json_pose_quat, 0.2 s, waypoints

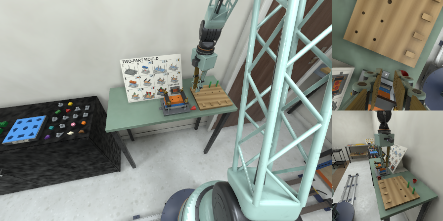R 687 -137 153, -1 1 -100, -97 -26 1, 26. Camera 56 195 726, 63 -13 -76, -20 -98 0
{"arm": {"position": [0.687, -0.137, 0.153], "rotation": [0.002, -0.792, 0.610, 0.007], "gripper": 0.026}}

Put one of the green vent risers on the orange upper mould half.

{"arm": {"position": [0.718, -0.181, 0.152], "rotation": [0.000, -0.765, 0.644, 0.002]}}
